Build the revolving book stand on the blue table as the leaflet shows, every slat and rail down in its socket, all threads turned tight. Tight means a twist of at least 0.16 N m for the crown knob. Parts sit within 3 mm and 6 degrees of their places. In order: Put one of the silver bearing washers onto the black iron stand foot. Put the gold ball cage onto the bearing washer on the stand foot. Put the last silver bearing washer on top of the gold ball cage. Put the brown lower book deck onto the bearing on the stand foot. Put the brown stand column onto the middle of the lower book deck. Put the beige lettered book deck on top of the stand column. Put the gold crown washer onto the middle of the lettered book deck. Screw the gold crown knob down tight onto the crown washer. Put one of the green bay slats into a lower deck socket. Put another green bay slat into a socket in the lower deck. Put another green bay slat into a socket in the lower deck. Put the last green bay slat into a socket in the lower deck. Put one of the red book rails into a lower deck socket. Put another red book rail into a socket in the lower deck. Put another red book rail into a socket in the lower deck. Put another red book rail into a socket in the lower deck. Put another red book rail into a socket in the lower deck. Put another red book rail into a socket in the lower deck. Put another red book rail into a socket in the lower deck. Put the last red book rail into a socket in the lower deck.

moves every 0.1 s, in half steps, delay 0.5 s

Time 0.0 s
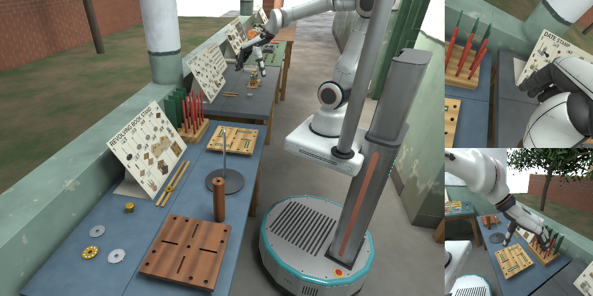C533 R537612609500600500422500563136t521485675i530648677m506649678r482650673l460647646e633524517

hold
Ri499500500m500498500
Ri497500500m500473498r500485502l500497502
Ri494500500m501437479r501441491l502469509
Ri493500499m502422446r502416458l509424494
Rm503444439r503429424l511413454
Rm502477456r501467433l506445432
R500500500m501495483r501494465l502484452
Rm500498491r501500492l499502479
Rm500500493r501500498l501502495
R503492500m500500495l501501496
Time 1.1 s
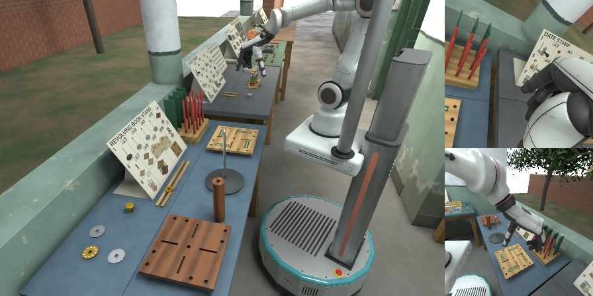C533 R537612609500600500422500563104t521484675i523646677m507573641r484574647l466589650e633524517

R503478500l501500497e500482500
R500462500e500464500
R500454500e500456500
R502454499e500458500
R501456502e500458500
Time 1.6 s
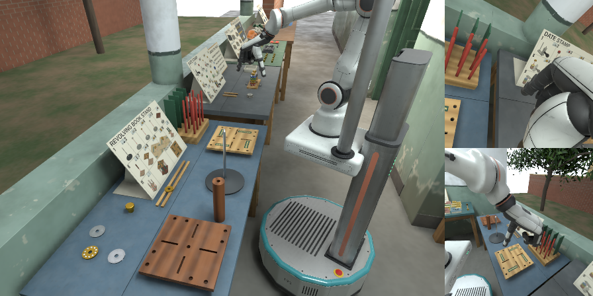C533 R537612609500600500422500563097t521484675i522643678m509562606r486557595l469555587e633524517

R501470502e497460503
Re497476503
hold
hold
hold
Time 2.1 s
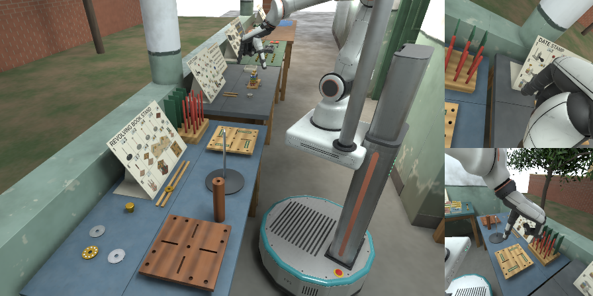C533 R537601609500600500422500563097t521484675i522643678m509562606r486557594l470555585e633516517

hold
B500501500
B499507500
B497518500
R499498496 B496530500
B495541500
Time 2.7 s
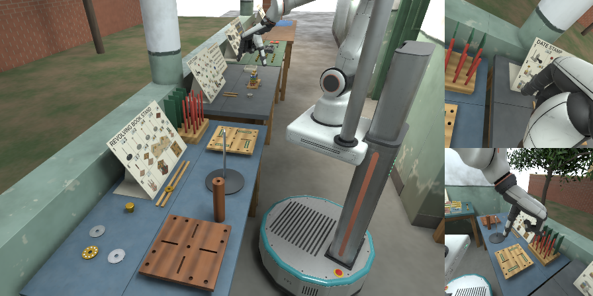C533 R537599609500600500422500563097t521484675i522643678m509562606r486557594l470555585e633510517

B493550499
B492556499
B491561500
B491562500
B492564500
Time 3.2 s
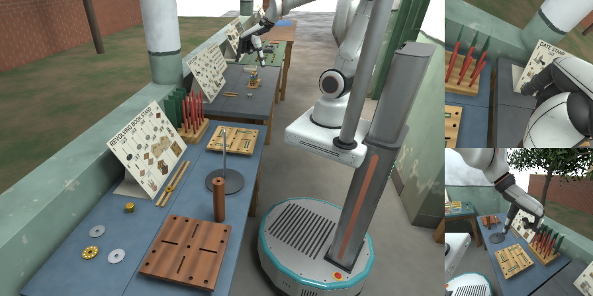C533 R534599603499600499422500563097t521484675i522643678m509562606r486557594l470555585e629510511

B492560500
B492555499
B493548499
B495540500
B497529500
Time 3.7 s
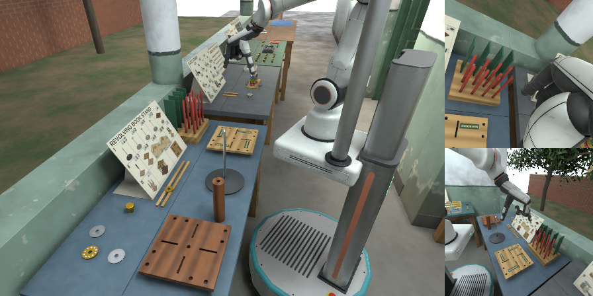C533 R518599576500600499422500563097t521484675i522643678m509562606r486557594l470555585e613510484

B498517500
hold
hold
hold
hold
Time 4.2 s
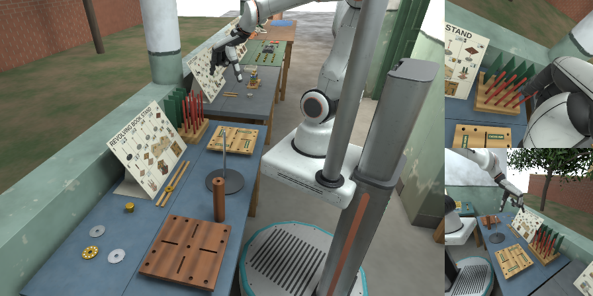C533 R503599551500600500422500563097t521484675i522643678m509562606r486557594l470555585e598510459

R485512476497494500500t500501500i499501500
R467528449496488501500t500506501i499495500
R450544425494480500500t500511501i500490500
R441552411493476501500t500515501i500488500
R437556404491476502500t500513501i500489500
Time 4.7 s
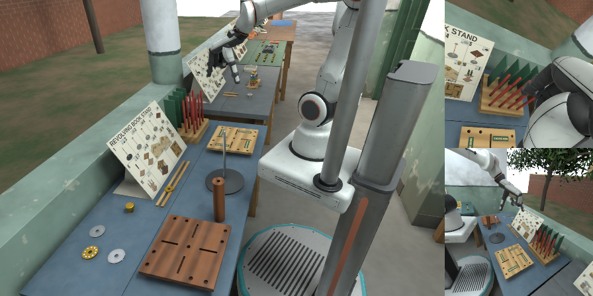C533 R501599548500600500422500563097t521484675i522643678m509562606r486557594l470555585e596510456

R437556401491476502500t500512500i500488500
R435556401490474503500t500512500i500488500
R435556401490474503500t500511500i500489500
R435556401490474503500t500511500i500488500
R435554401490476503500t500510500i500488500
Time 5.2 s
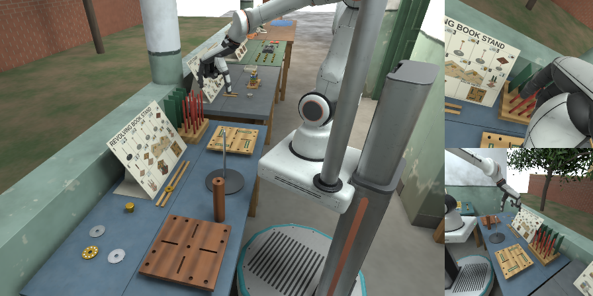C533 R490608533501600496415503552081t522496677i521633678m509562606r486557594l470555585e595510459

R436556402488476505500t500509500i500488500
R437556401488476505500t500510500i500488500
R436554402488476505500t500510500i500489500
R435554401490476503500t500510500i500494500
R435554401490476503500t500511500i500496500
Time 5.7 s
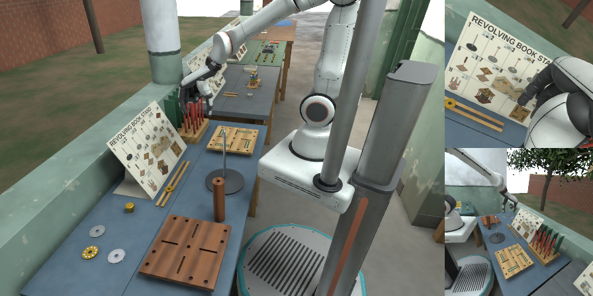C533 R473623506503599489405506530054t522514677i521615678m509562606r486557594l470555585e585509468

R435552401488476505500t500506499i500491498m500500499r500501498l500501499
R436552402488476505500t500501500i500498500m500501500r500501500l500501500
R435552401488476505500t500501500i500498500
R435552401488476505500t501511498i501491498m500500498r500500498l501500498
R433552402488476505500t500502500i500501500m500500501r500499500l501499500
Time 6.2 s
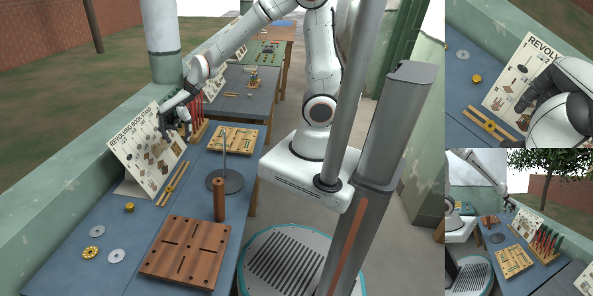C533 R455639479507598483401508506030t522529677i522598678m509562605r486557594l470555585e563512473

R433552402488476505500t499500500i499503500
R435552401488476505500m500500502r500500501
R436552402488478505500
R434552404488478505500
R435554401490476503500
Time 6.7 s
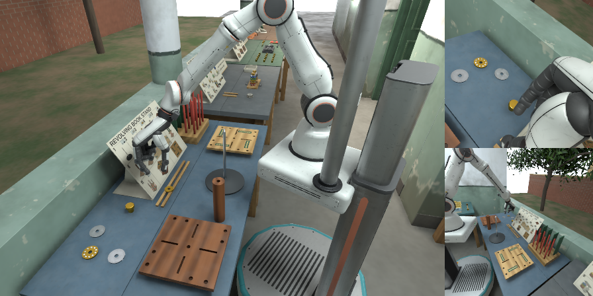C533 R437655451512597477402508481019t522537676i522593678m509562605r486557594l469556584e537523472

R436556402491478505500
R444556412490480506500
R455550422491484505500
R475540448493490504500
R491530474
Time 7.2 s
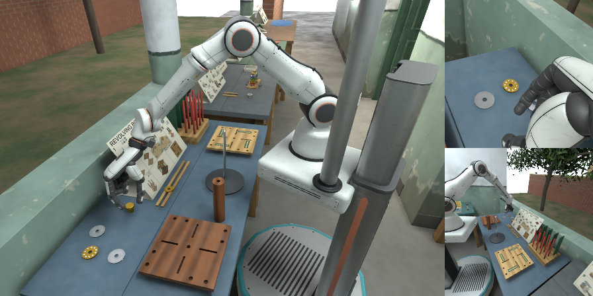C533 R419670424518594473409505458020t521537676i522595678m509562606r486557594l470555584e515544465

R498514491
hold
hold
hold
hold
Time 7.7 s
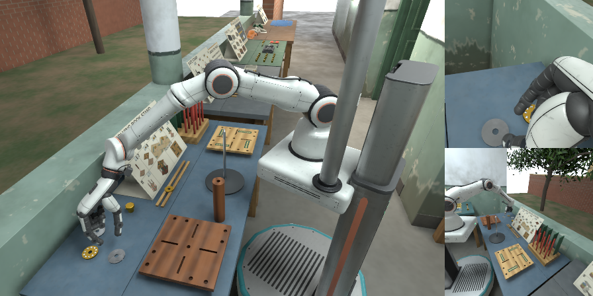C533 R406685402524593471419503441020t521537676i522595678m509562606r486557594l470555584e501571457

hold
R504496502
R504494502
hold
R503496500
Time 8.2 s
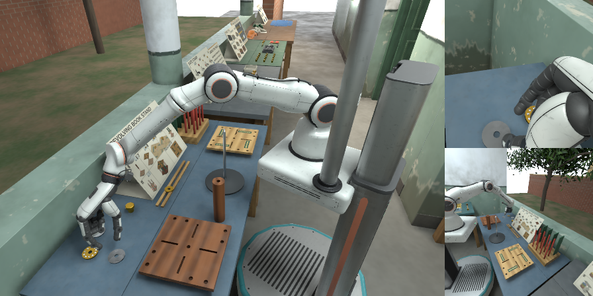C533 R405687401522593470419501442020t521537676i522595678m509562606r486557594l470555584e501573456

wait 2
R512512492
R523528483500498500500
R527540480
R521538482
R517530489
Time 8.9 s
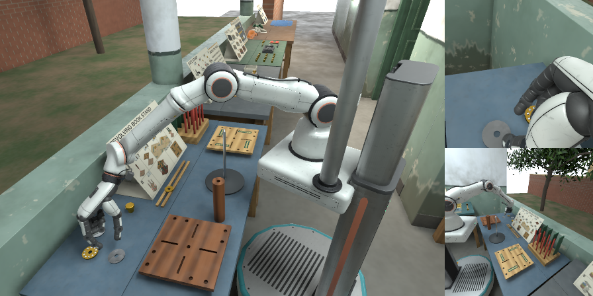C533 R405687401522593470419500442020t521537676i522595678m509562606r486557594l470555584e501572456

R509518492
R505506496500500500500
hold
R503498500
hold
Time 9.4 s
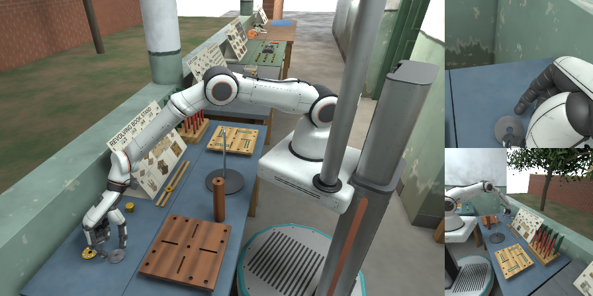C533 R410695397523593470419501441020t521537676i522595678m509562606r486557594l470555584e501574454

Rt500503500i499499500
Rt500505500i500493500
Ri500496500
Rt500504500i500496500
Rt500503500i500501500
Rt500501500i500498500
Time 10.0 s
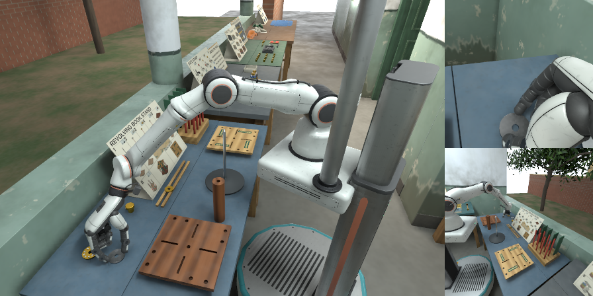C533 R411698396523593470419501441020t521537676i522595678m509562606r486557594l470555584e500576453

Rt501508498i501491498m500500497r500501497l500501498
Rt501514496i502485496m500499495r500500496l501500496
Rt501517495i502482495r500500496l501501496
Rt501514496i502486496m500500495r500500496l501501496
Rt501507498i501492498m500500495r500500496l501501496
Rr500501496
Rm500500496r500501496l500501497
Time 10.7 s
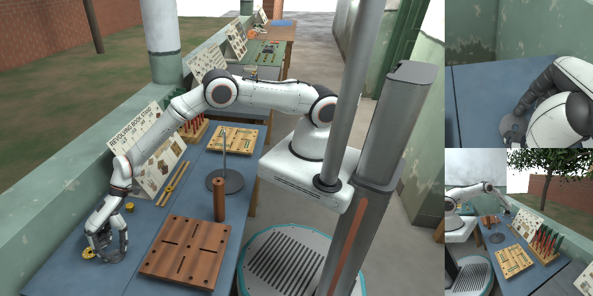C533 R411697396523593470419501441013t521542677i522591678m509562604r486557592l470556583e500576453

R503500500m500500496r500501496l500501497
hold
R503502500t501509498i501491498m500500496r499501497l500501497
Rt501511497i501489497m500501497r499501497
Rt501513496i502487496m500501497r499502498l500501498
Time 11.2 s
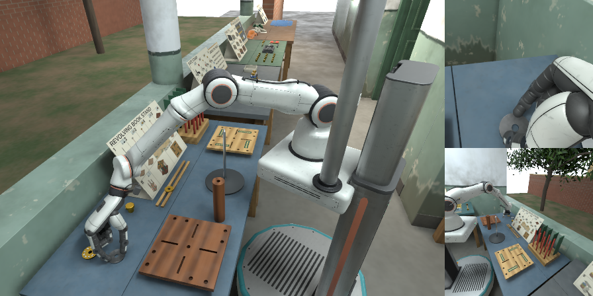C533 R411697396523593470419501441013t521542676i522591678m509561597r486557586l470557577e500576453

Rt501515496i502485496m500502498l500501499
Rt501517495i502483495r500502499
Rt501520495i502481494r500502499
hold
R504492502
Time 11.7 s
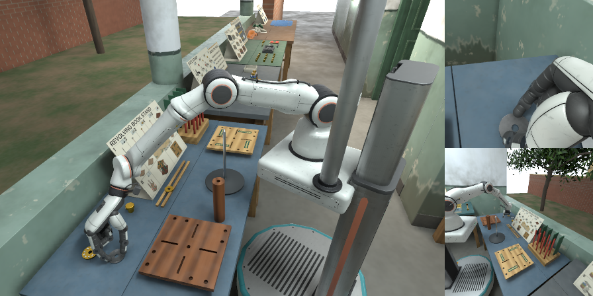C533 R410698396523593470419501441014t522541676i522590678m509562591r486559580l469559573e500576453

R504480502
R507464505t501516495i502484495
R513452512500498500500t501510497i502490497m500501499
R523444527500494500500t501509498i502491498
R539442543500490500500t501511497i502489497
R556436563502486499500t501514496i501487496
R570432580500482497500t501516496i501485496
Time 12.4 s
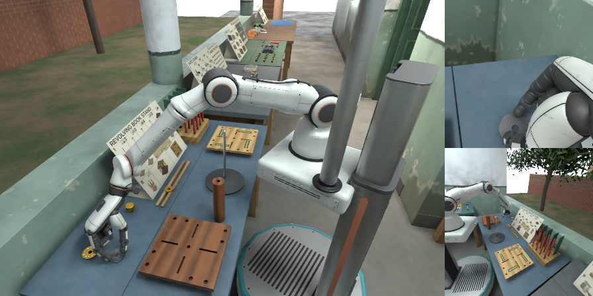C533 R411696396523593470419501441014t521541677i521590678m509564589r486561580l469559572e501575453

R576432587500480497500t501518495i502483495m500499501
R580434592500480497500t502520494i503482494
R580432592499480496500i503481494
R580432592499478496500
R580434592500478494500
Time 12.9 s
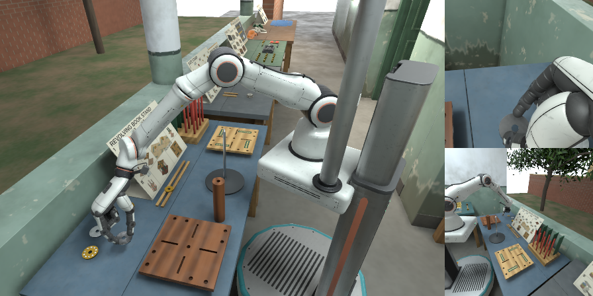C533 R419682406523593472423500436015t521541676i522590678m509565588r486561580l469559572e506558459

R583434592500478494500
R583434592500478494500
R580434592500478494500
R580434592500478494500
R580434592500480494500
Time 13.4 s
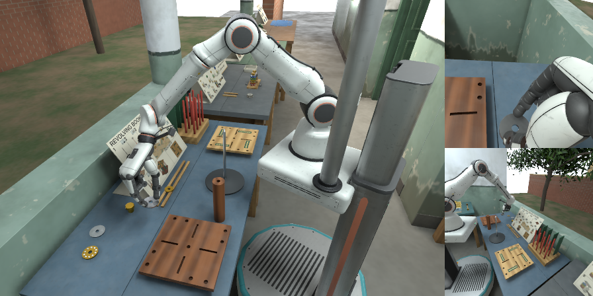C533 R440664430526593476435499424014t521541676i522590678m510564589r486561580l469559572e519539471

R582434593502480493500
R582434593502478493500
R580434592500478494500
R580436592500480494500
R576442587502480493500
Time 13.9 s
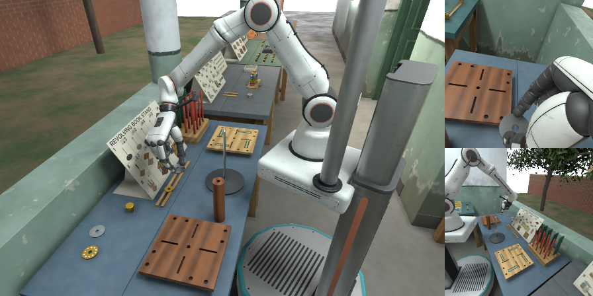C533 R462647455530593481450498414014t521542676i522590678m510564589r486561580l469559572e535526480

R567452577502482493500
R547474552501488492500
R527494529499492493500
R513504512
R505502503502498496500
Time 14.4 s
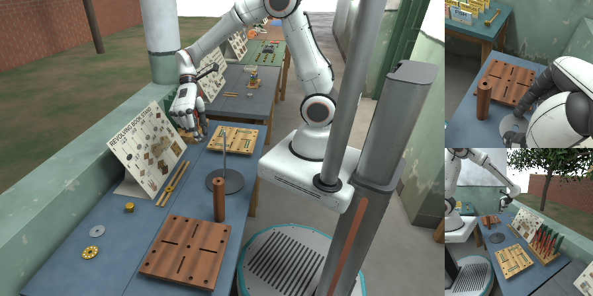C533 R484629480532594487466499406014t521542676i522590678m510564589r486561580l469559572e550518485

hold
hold
R519500497
R535504494
R542510494
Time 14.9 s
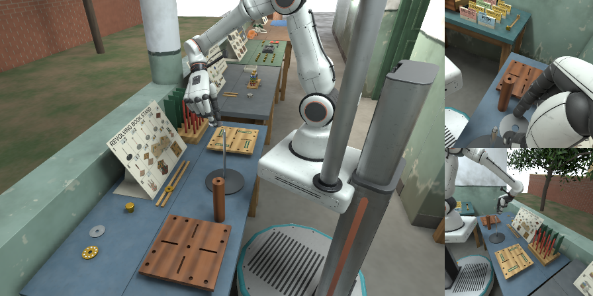C533 R495624493535593490475499403014t521542676i522590678m510564589r486561580l469559572e554517487

R537516495
R521520498
R507522499
R502522499
R502522499
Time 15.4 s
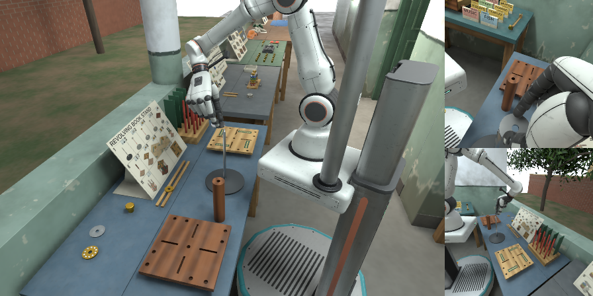C533 R498624492536593491475500403014t521542676i522590678m510564589r486561580l469559572e556516486

R503524500
R503528500500500500500
R501552502
R503576500
R503592500
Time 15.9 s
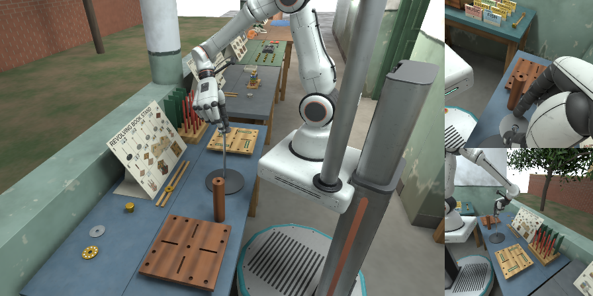C533 R503630491537593490475500403014t521542676i522590678m510564589r486561580l469559572e557516486

R503600500
R503604500
R503604500
R503606500
R503604500
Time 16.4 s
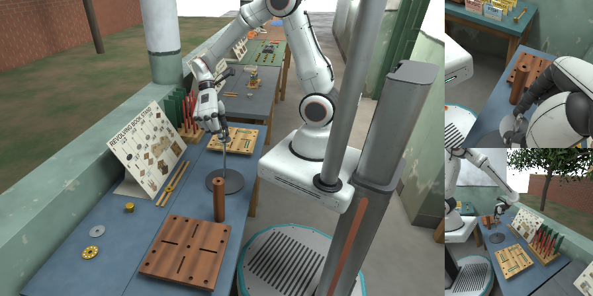C533 R503643491537592490475500403014t521542676i522591678m510564589r486561580l469559572e550519490

R503592500
R503576500
R503550500
R503528500
R501510502
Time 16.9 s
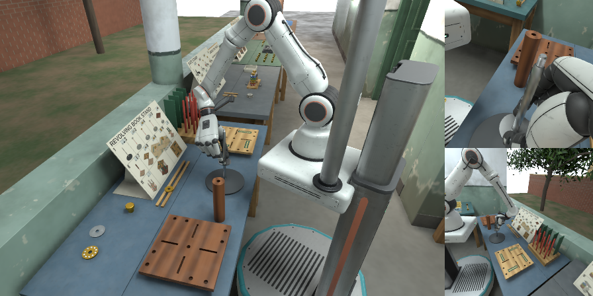C533 R503672491538592490475500403014t521542676i522591678m510564589r486561580l469559572e534532499

R501502502
Rt502516496i503484495
Rt501510498i502490497m500501499
Rt501508498i501492498
Rt500504499i500496499m500500503r500499502l501499502
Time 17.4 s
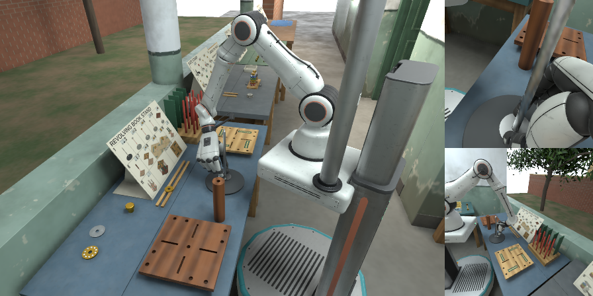C533 R503690491538592490475500403014t521542676i522591678m510564589r486561580l469559572e526543505

Rt500498500i499502500m499499507r500497509l501498505
Rt500494500i499506500m499496512r500498507l502496509
Ri499506500m499498512r500498510l501497509
Ri500504500r500499507
Rm500502505r500498504
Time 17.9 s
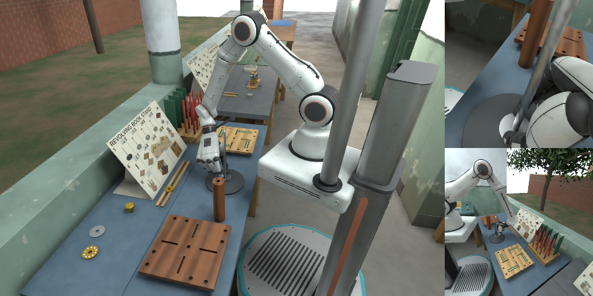C533 R503691491537593491475500403015t521542676i522591678m510564588r486561580l469559572e526543505

Rm500501503r500500502l500500502
hold
hold
hold
hold
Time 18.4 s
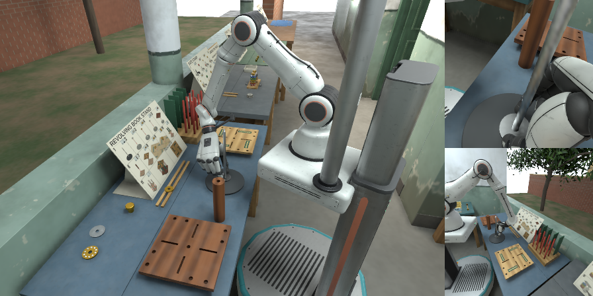C533 R503691491537593491475500403022t521536676i521598678m509561602r486557592l470555583e526543505

R502496499
R494494502
R483490504
R459472511
R442456515
R444456514
R459466511
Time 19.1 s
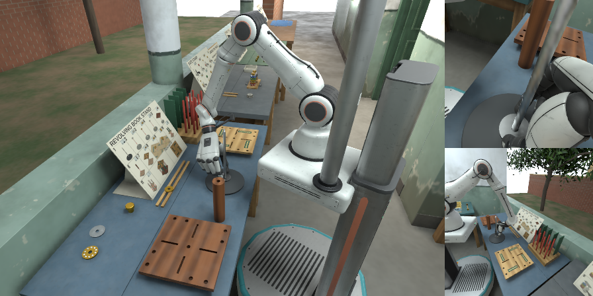C533 R503690491537593491475500403023t521536676i522598678m509562605r486557594l470555585e526543505

R480482507
hold
hold
hold
R502498499
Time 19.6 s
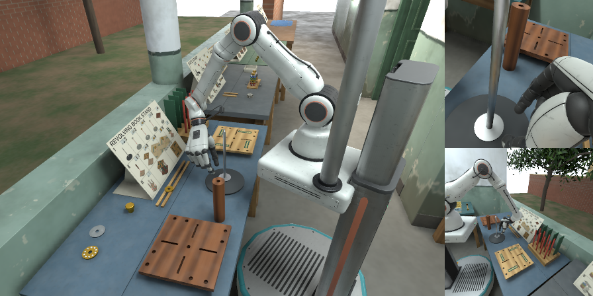C533 R490682495537593491475500403023t521536676i522598678m509562605r486557594l470555585e525542503

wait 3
R502500499
hold
hold
R503498500
R491496489501502502500
R467496467501506502500t500505500i500494499m500500499r500500499l500500499
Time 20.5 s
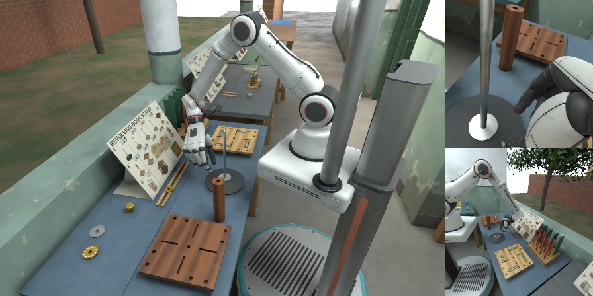C533 R489681495537593491475500403023t521536676i522598678m509562605r486557594l470555585e525543503

R441496445501510502500t500501500i499497500m500500501r499500500l501500500
R420496427501514502500t500503499i500496499m500500501
R409494417501518504500t501509498i501490498m500500497r500500497l501501498
R404494411501520504500t500501500i500497500m500501500r501500500l500501500
R405492413501520504500t501506499i501493499m500500498r500500498l500500498
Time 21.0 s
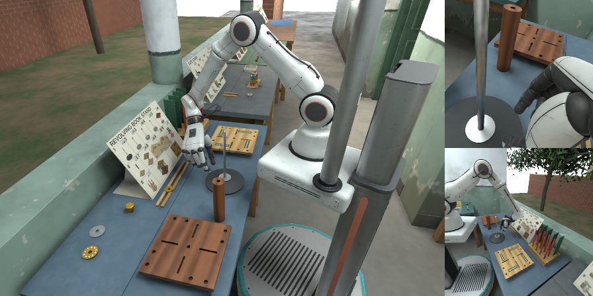C533 R487680493536593491474500403023t521536676i522598678m509562605r486557594l470555585e525543502

R405494413500520506500t499496501i499505501m500500503r500500502l500500502
R404494414501522507500
R404494414501524507500
R402494415500526506500t500498501
R402496415500530506500
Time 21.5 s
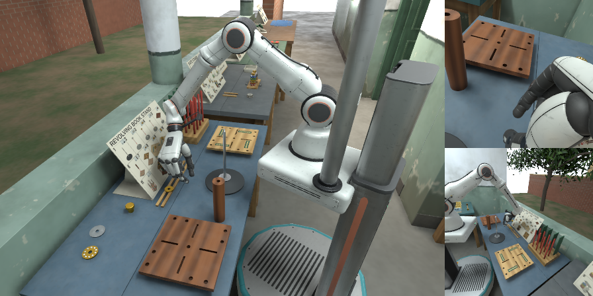C533 R463680472535593487460502408012t522543675i522590677m509562603r486557592l470556583e517546492

R401498416501532507500
R402498418501536507500
R403498420500540506500
R400498419498542504500
R399500418497544505500
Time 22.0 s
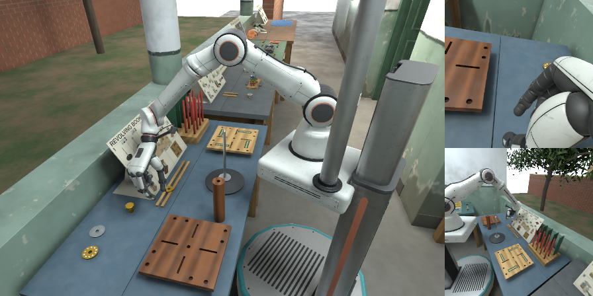C533 R435679448531593482442503419017t521539676i522593678m509562606r486557594l470556585e510552480

R400502419497544505500
R407506421495542507500
R420514427495538507500
R442520441496528508500
R472526464498516507500
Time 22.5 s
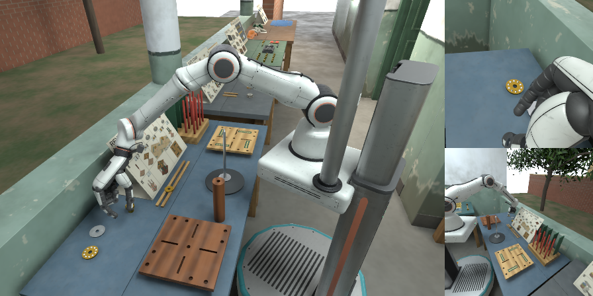C533 R407679425523593473418504443017t521539677i522593678m509562606r486557594l470556585e504561468

R493520485
R500508494
hold
hold
hold
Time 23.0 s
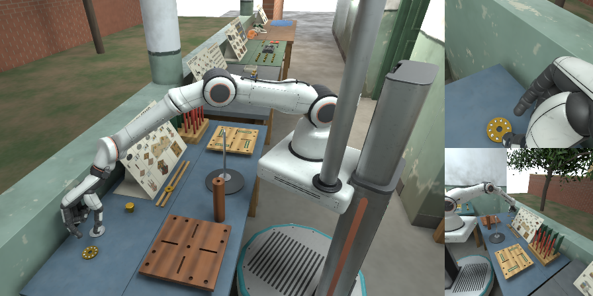C533 R386684406513593464404502471017t521539677i522593678m509562606r486557594l470556585e500576457

hold
hold
R503498503
hold
R503496503
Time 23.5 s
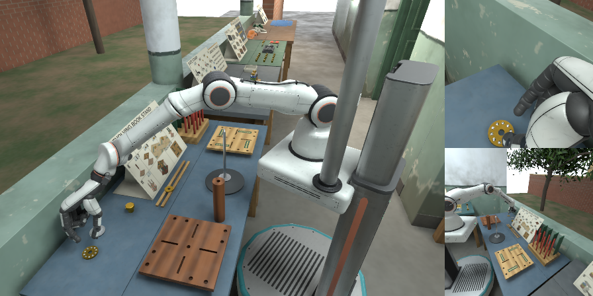C533 R386686405510593464404500473017t521539677i522593678m509562606r486557594l470556585e499578455

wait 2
R505514490
R507530481502498499500
R512538477
R509534479
R507526486500500500500
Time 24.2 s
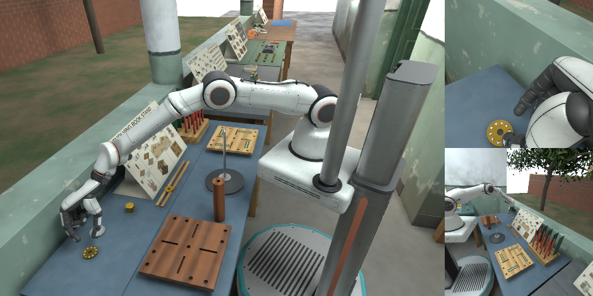C533 R385686405510593464404500473017t521539677i522593678m509562606r486557594l470556585e499578456

R505518490
hold
hold
hold
hold
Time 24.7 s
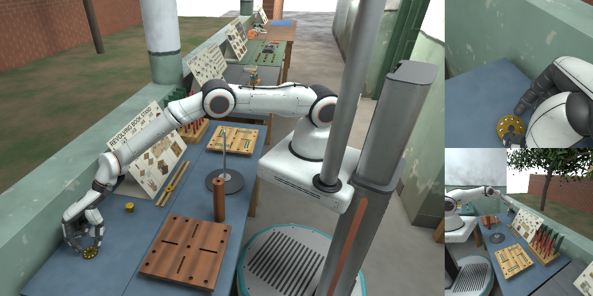C533 R387695401512593465404501472017t521539677i522593678m509562606r486557594l470556585e499584453

Rt500506500i500496500
hold
R503498500t500506500i500496500
Rt500501500i499500500
Rt500506498i500495498m500500498r500500499l500500499
Rt501513496i502487496m500500495r500500496l501500496
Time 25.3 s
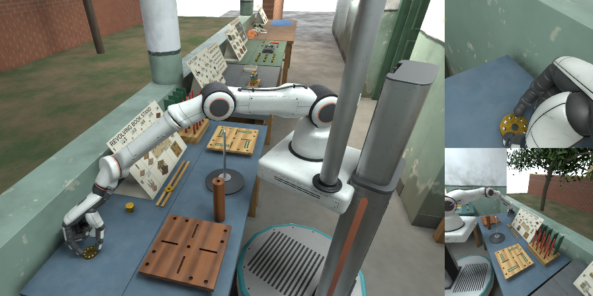C533 R387696400512593465404501472017t521539677i522593678m509562606r486557594l470556585e498586453

Rt502520494i503481494
Rm500500495r500500496l501501496
Rt501514496i502487496m500500495r500500496l501501496
Rt501508498i501492498r500500496
Rm500500496r500501496l500501497
Rm500500496r500501496l500501497
Rm500500496r500501496l500501497
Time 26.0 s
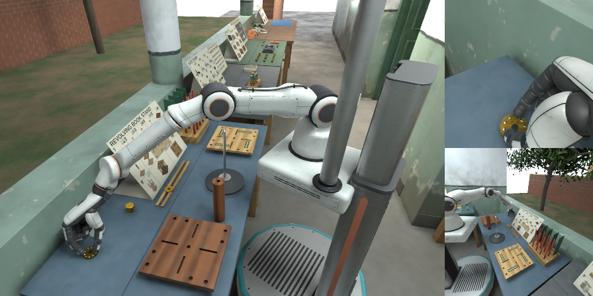C533 R387697400512593465404501472010t522545677i522590678m509562602r486557591l470556582e498586453

R503500500m500500496r499501496l500501497
Rm500501496l500501497
R503502500t501509498i501491498r499502498
Rt500512497i501489497m500502498r500502498
Rt501514496i502487497
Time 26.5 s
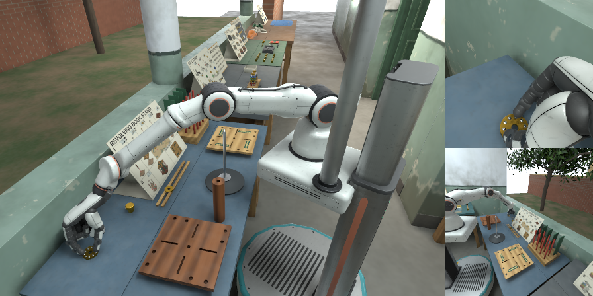C533 R387696400512593465404501472010t522545677i522590678m509562595r486558585l470558577e498586453

Rt501516495i502485496r500502499
Rt501518494i502483495
Rt501520494i502482494
R504496502
R504486502
